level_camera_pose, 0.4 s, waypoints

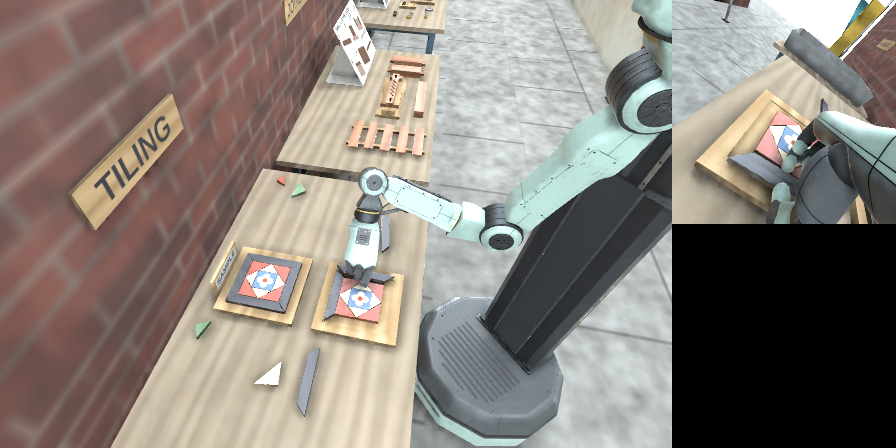R 82 868 606, 0 100 0, -24 0 -97, 9, tips 22 35 130, 24 72 131, 8 54 76, -13 52 68. Base. Camera 894, 0 74 68, 100 0 0
R520717401500600500476500403009t500500500i500500500m500500500r500500500 B500500500

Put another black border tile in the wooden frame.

R520718400500600500475500403000t501511495i502488494m500500501r500499501 B499500500
